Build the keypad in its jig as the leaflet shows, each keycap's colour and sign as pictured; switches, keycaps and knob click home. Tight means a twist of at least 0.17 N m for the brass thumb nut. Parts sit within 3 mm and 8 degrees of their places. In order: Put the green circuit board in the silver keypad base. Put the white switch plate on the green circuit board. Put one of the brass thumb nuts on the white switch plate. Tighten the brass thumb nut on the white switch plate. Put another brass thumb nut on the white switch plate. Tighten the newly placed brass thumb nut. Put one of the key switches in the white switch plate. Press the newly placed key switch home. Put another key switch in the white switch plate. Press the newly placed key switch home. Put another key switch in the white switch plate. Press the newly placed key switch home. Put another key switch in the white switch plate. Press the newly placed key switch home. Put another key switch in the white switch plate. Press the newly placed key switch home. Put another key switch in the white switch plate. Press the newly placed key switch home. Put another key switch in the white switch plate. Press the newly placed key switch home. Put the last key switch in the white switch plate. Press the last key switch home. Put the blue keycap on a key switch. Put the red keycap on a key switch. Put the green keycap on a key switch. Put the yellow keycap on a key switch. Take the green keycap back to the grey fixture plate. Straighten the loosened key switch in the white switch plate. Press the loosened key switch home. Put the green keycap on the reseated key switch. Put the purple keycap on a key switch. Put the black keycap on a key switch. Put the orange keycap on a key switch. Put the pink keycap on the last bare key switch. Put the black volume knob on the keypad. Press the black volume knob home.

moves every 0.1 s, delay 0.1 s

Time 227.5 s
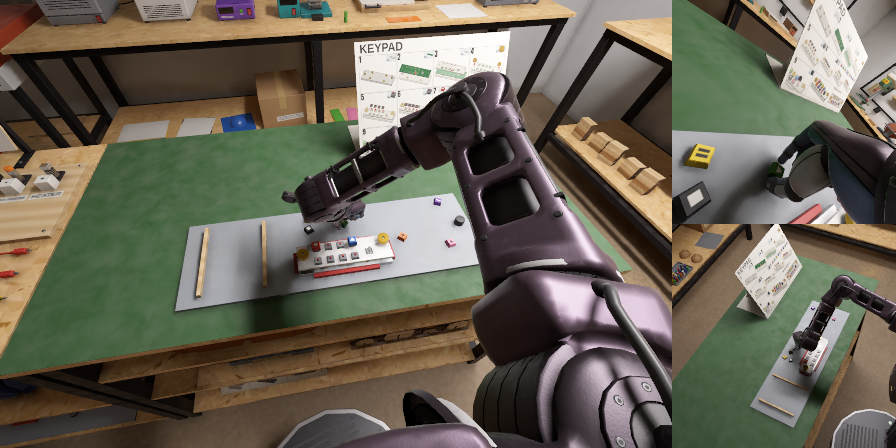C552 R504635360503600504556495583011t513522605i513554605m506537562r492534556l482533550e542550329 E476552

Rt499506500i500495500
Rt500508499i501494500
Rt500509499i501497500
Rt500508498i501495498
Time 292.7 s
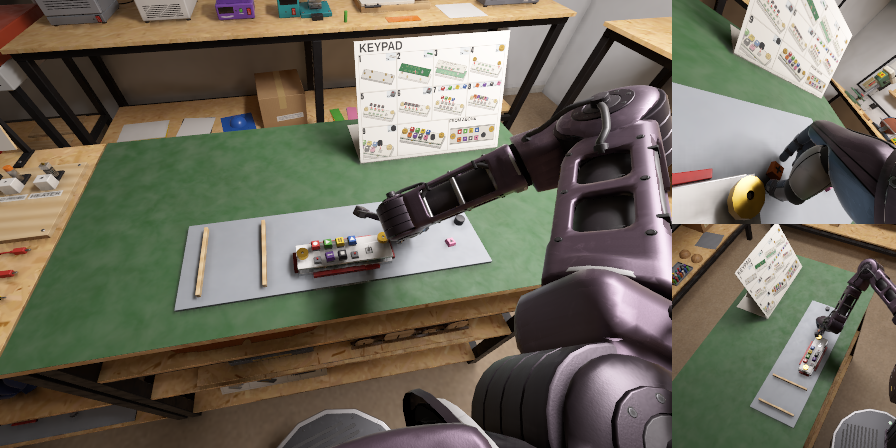C552 R538634350502600504556495583015t512520605i513559605m505536562r492534555l482533550e575549319 E476552

Rt501505500i500495500
hold
hold
Rt500506500i500495500
Rt500507499i500495500
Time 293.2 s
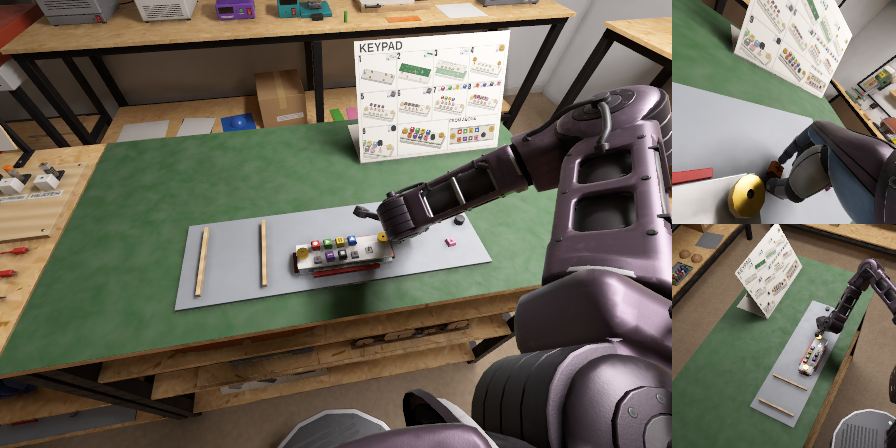C552 R538634350502600504556495583012t512521605i513555605m505536562r492534555l482533550e575549319 E476552

Ri501495500
Rt501509499i501495500
Ri501495500
Rt501506500i500499500
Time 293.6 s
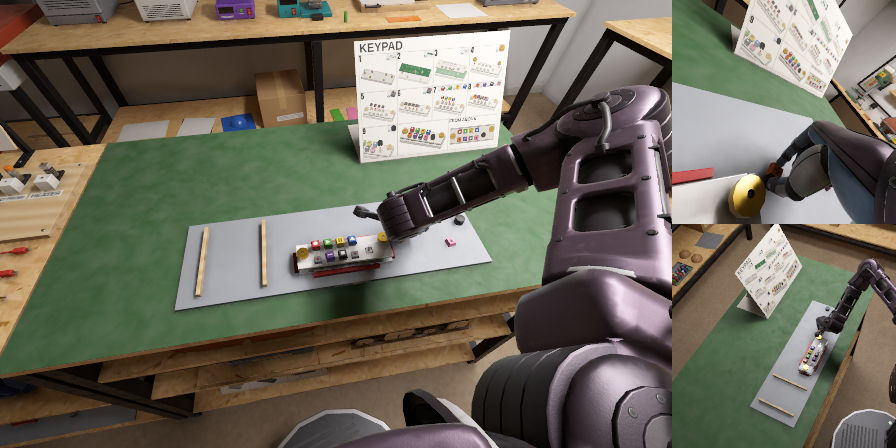C552 R538634350502600504556495583008t512523605i513550606m505536562r492534555l482533550e575549319 E476552

Rt501508498i500495498
R500499500t501511497i501492497m500500498r500500498l500500498
R498487499500499499500m500500497
R492472497500497499500t501511497i502491497r500500497e505485496
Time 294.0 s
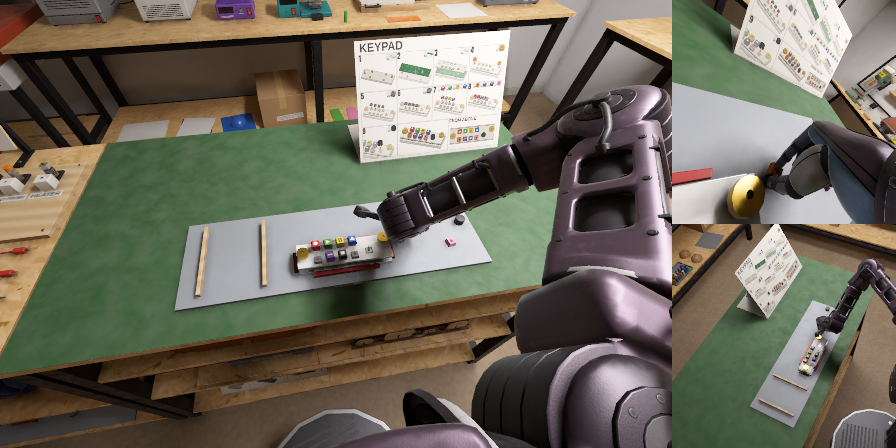C552 R538634350503600504556495583005t512525605i513549605m505536561r492534554l482533549e575549318 E476552

R483468492500492500500m500500497l500500498e502481497
R472474487500488500500m500500497r500500498e492482503
R461482483500483500500r500500498l501500498e481485509
R452488481500479500500e473489513
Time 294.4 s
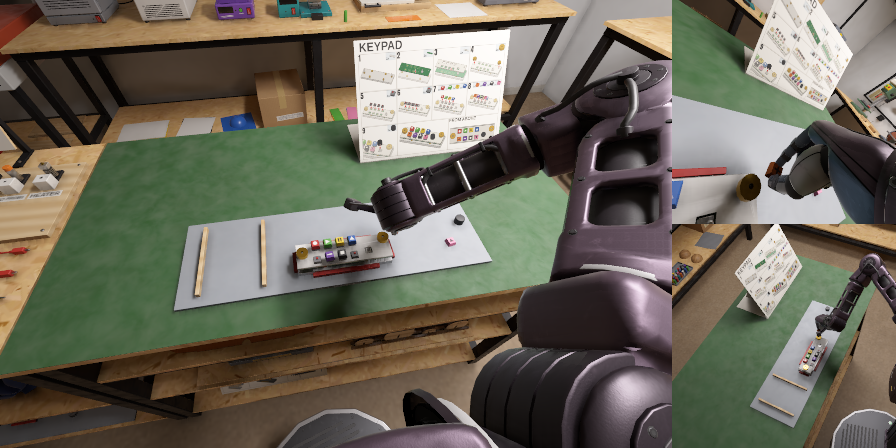C552 R530623347502600504546495589005t512525605i514549606m506537557r492534551l482533547e575542318 E476552

R445493478500475500500m500500498r499500498l500501498e468494515
R442496476500473500500e462495516
R442498476500473500500e460496515
R446500477500476500500m500501499r500501499l500501499e462499513
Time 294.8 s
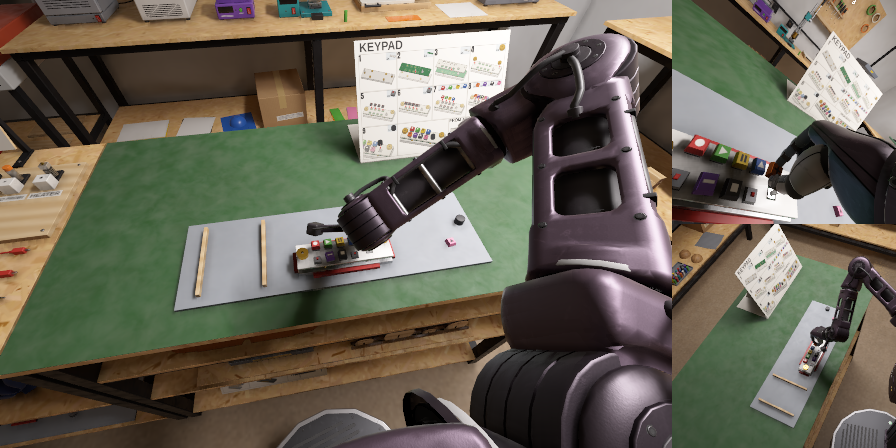C552 R509620338501600505513495599005t512525605i514549606m506537555r491534549l482534545e562539324 E476552

R455503481500480500500e467503509
R465505485500484501500e473503506
R477508490500489501500
R486509493500493501500
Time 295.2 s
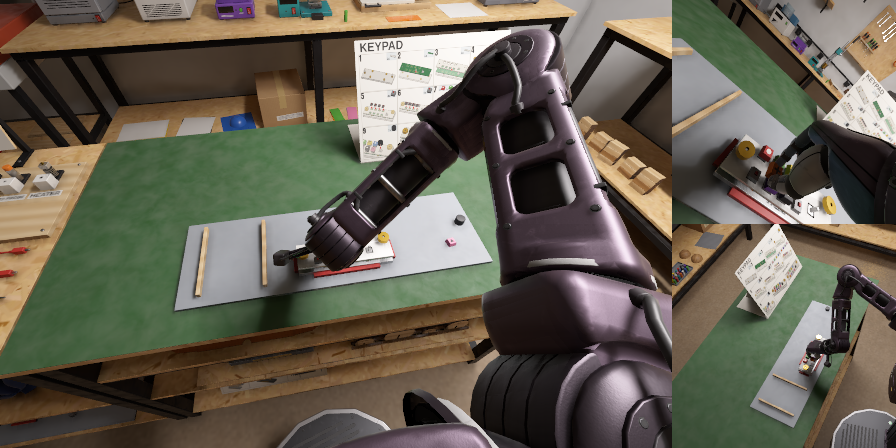C552 R493622331500600505488495599005t512525605i514549606m506538555r492535549l482535544e548540328 E476552

R494507496
hold
R499500499
hold
hold
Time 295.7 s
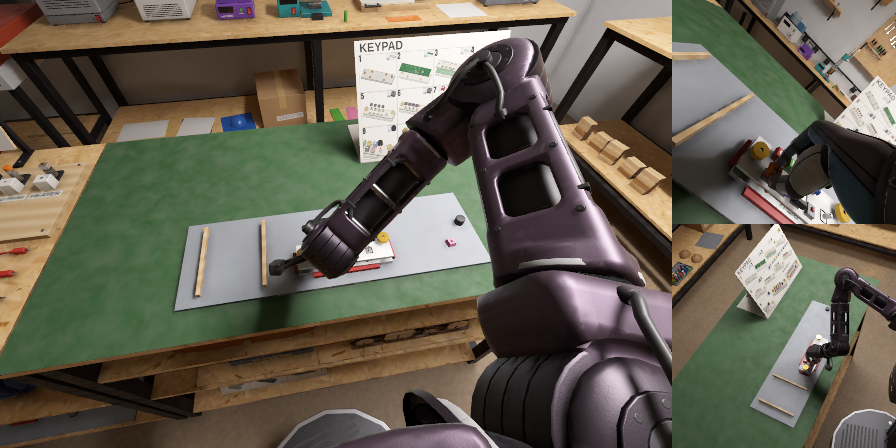C552 R490624330499600505483495598005t512525605i514549606m506538555r492535549l482535544e544542328 E476552

R500500500500504500500
R501501500500507500500
R500502500
R500503499500502499500
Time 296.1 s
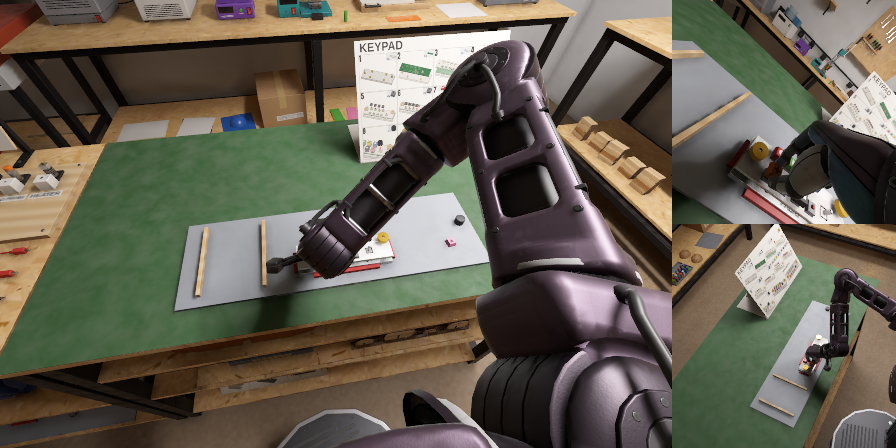C552 R491624331499600505489495599005t512525605i514549606m506538555r492535549l482535544e544542329 E476552

R500503499
R500502499
hold
hold
R500501499500501500500t503512497i501488496r500501500
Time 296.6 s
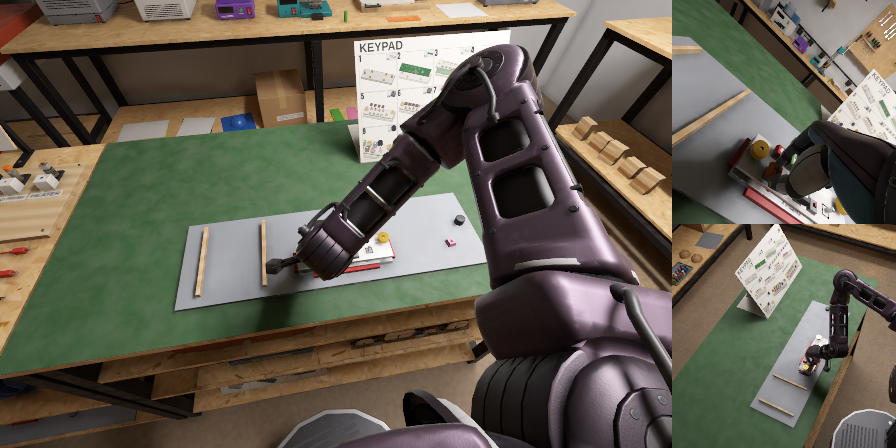C552 R491625331500600505490495599005t512525605i514549606m506538555r492535549l482535544e543543329 E476552

R500503499500502500500t503518494i502483493
R500504499t503522492i503479491m500500499r500501499
R500504499l500500499
hold
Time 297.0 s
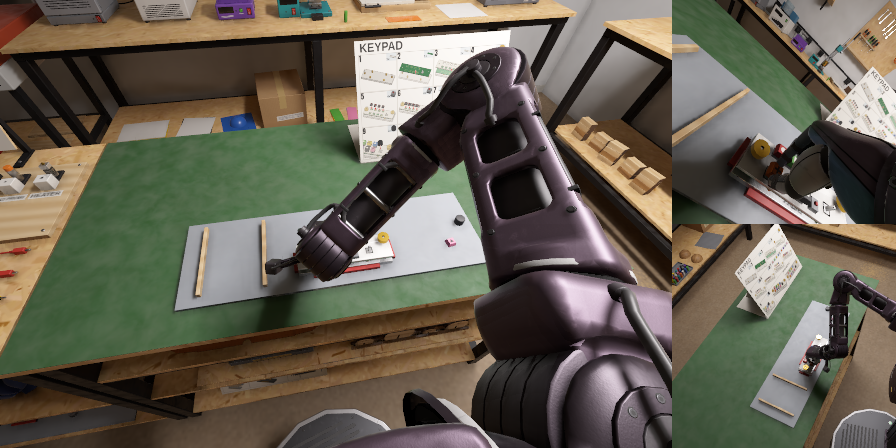C552 R491626331499600505491495599005t513526605i513548606m506538554r492535548l482535544e543544329 E476552

Rm500500499r500501499
hold
hold
R500504500500503500500e496499501
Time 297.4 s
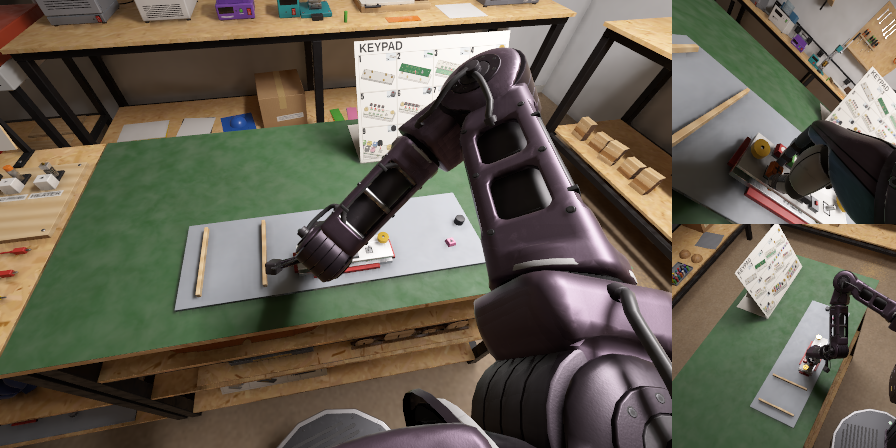C552 R491626331499600505491495599005t513526605i514549606m506538553r492536547l482535543e543544329 E476552

R500504500500505500500e492497501
hold
R500503500500502499500
hold
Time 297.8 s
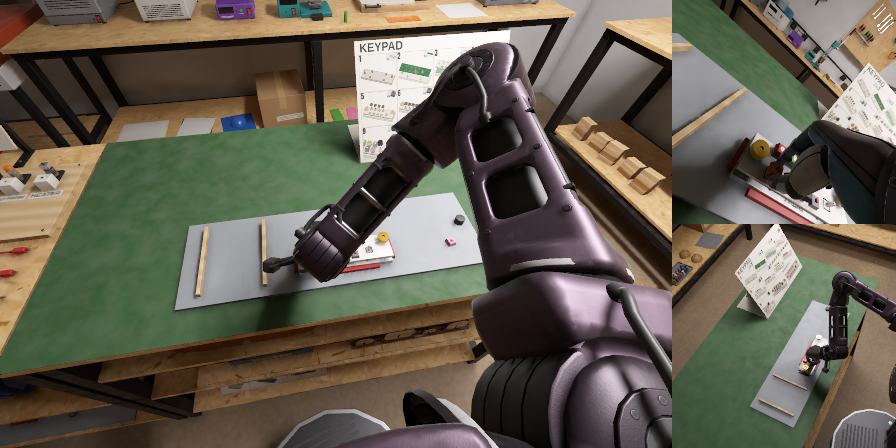C552 R491626331499600505496495600005t512526605i514549606m506538553r492536547l482535543e541543329 E476552

hold
hold
R500505499
R501507499
R501509500
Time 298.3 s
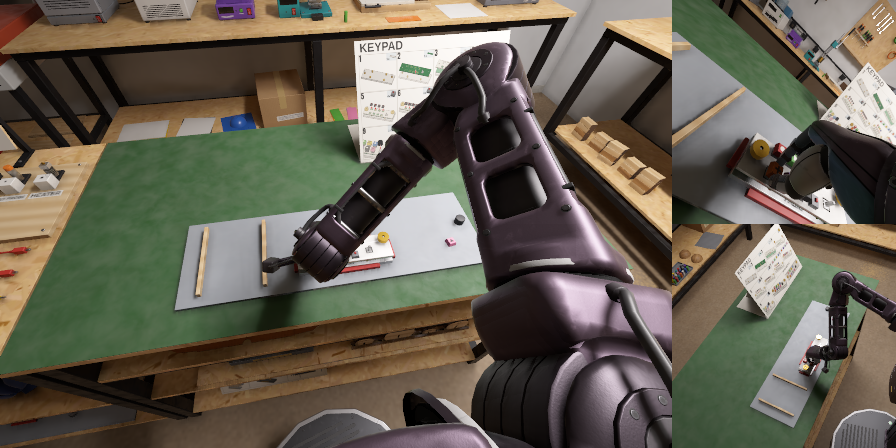C552 R491626331500600506496494600005t512526605i514549606m506538553r492536547l482535543e540543329 E476552

R501509500
R501509500
R501507500
R500503500
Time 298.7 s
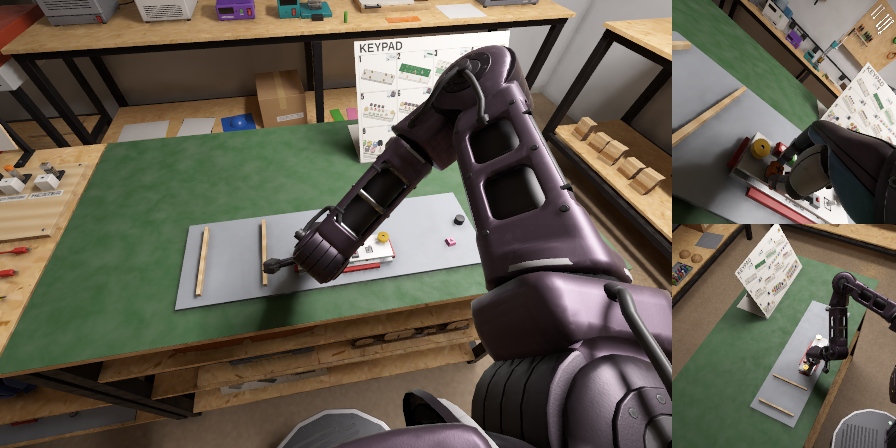C552 R491627331499600506496494600005t512526605i514549606m506538553r492536547l482535543e540544330 E476552

R499499500
R499497500
R499496500
R499496499
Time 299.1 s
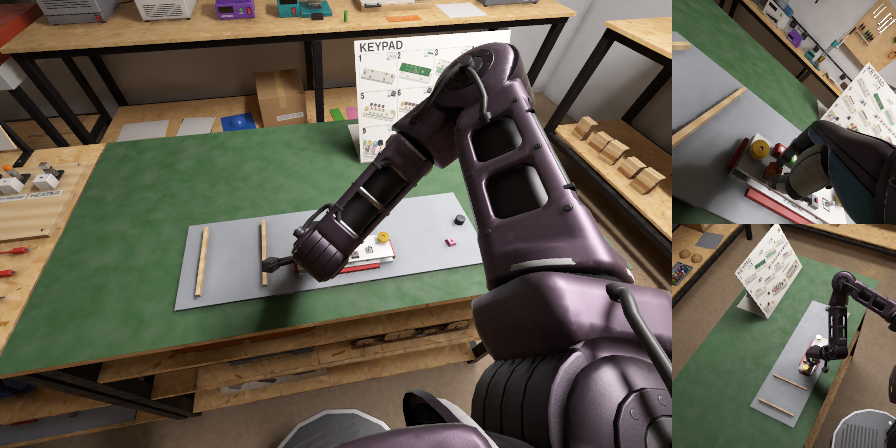C552 R491626331500600505496495600005t512526605i514548606m506538553r492536547l482535543e541543329 E476552

hold
hold
hold
R499499499t501512497i501490496
R499500499t501500500i500499500
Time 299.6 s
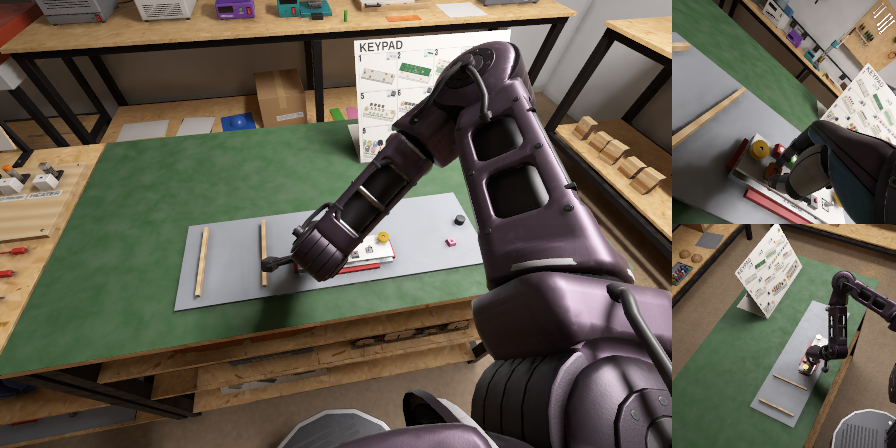C552 R491625331500600505496495600005t512526605i514548606m506538553r492536547l482535543e540543329 E476552

R499498499t500498500i500502500
R500495499t500496500i500504500
R500492499t500492499i499511499m500500502r500500501l500500501e502492499
R500492499t501494499m500499504r500498505l500499503e501491499
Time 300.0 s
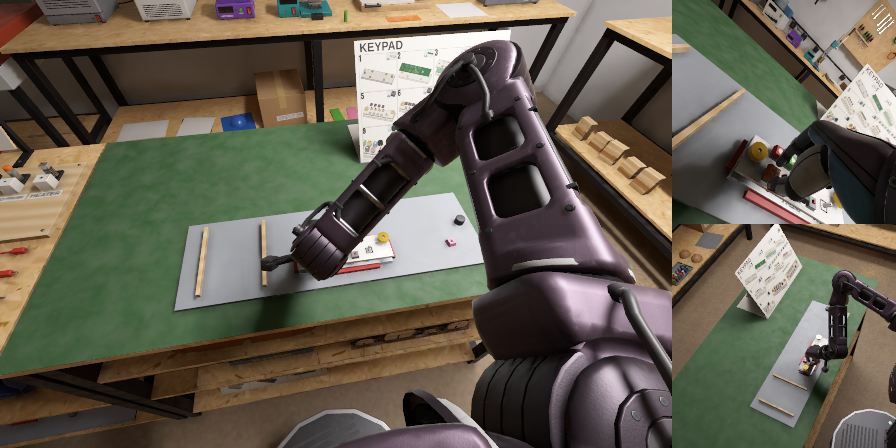C552 R491624331500600505496495600009t512522605i514551606m506538553r492536547l482535543e541542329 E476552

R502493499t501498500i499507500r500499503l500499502
R506494500i500502500m500499506r500498505l501499504
R514496502500499500500t500502500m500500505r500499504l500500503
R523498504500497500500i500499500m500500505
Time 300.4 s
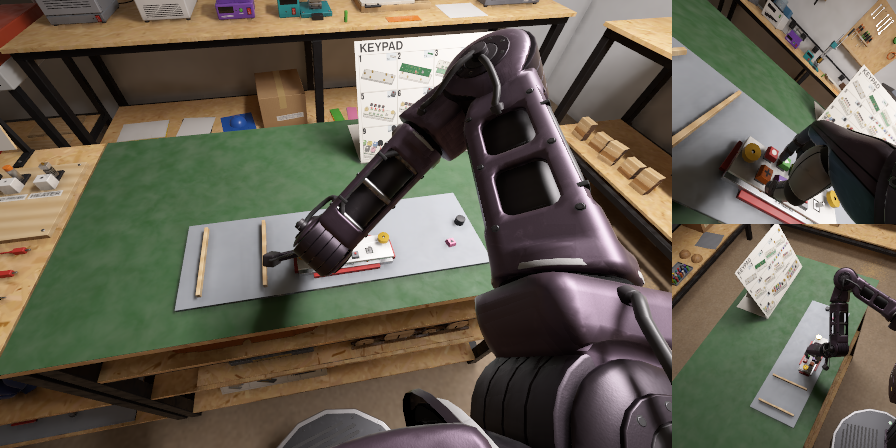C552 R492622331500600505496495600017t513518605i513559605m506536559r492534552l482534547e542540328 E476552

R536500506500496500500e543497490
R545500508500495500500r500500501l501499502e562501483
R555501510500494500500r500500501e584515469
R561502511500493500500e599530450
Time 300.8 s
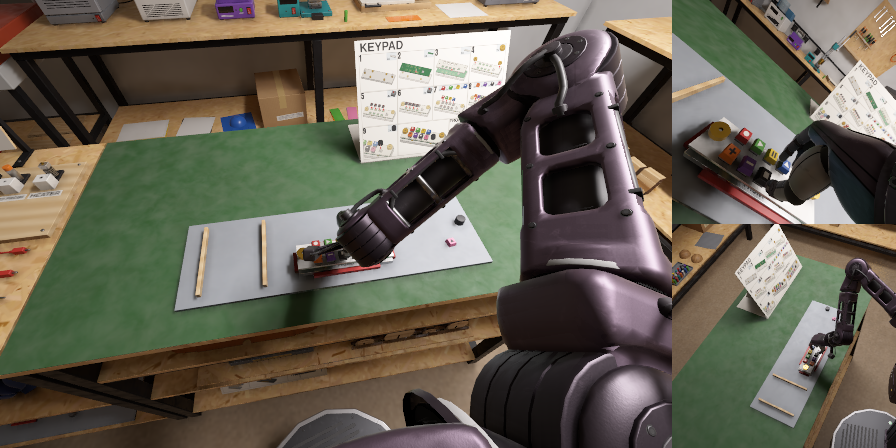C552 R507622334499600505490495599016t513520604i513559605m506536562r492534555l482533549e559539325 E476552

R568504512500493500500e599537431
R570505513500493500500e583535419
R569505513500493500500e563529418
R567505513500493500500
